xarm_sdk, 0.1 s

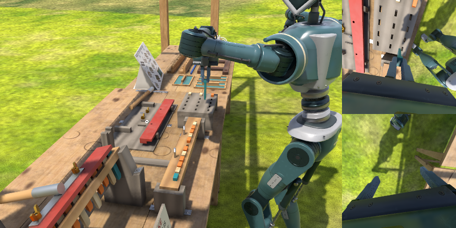R 267 -381 266, -1 0 -100, 64 77 -1, 110. L 402 178 241, 1 -1 -100, -87 -49 -1, 13. Base. Camera -401 1260 703, 62 -66 -43, -73 -68 -3
right.set_servo_cartesian([266.6, -381.0, 265.7, -179.7, -0.3, 140.3])
right.set_gripper_position(850)
left.set_servo_cartesian([402.5, 177.8, 241.4, -179.7, -0.7, -60.4])
left.set_gripper_position(100)
base.move(0.0, 0.0, 0.0)

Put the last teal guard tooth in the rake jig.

right.set_servo_cartesian([266.5, -381.1, 265.9, -179.6, -0.2, 140.3])
left.set_servo_cartesian([376.2, 241.4, 235.9, -179.7, -0.4, -60.4])
left.set_gripper_position(54)
base.move(-0.2, -0.1, 0.0)
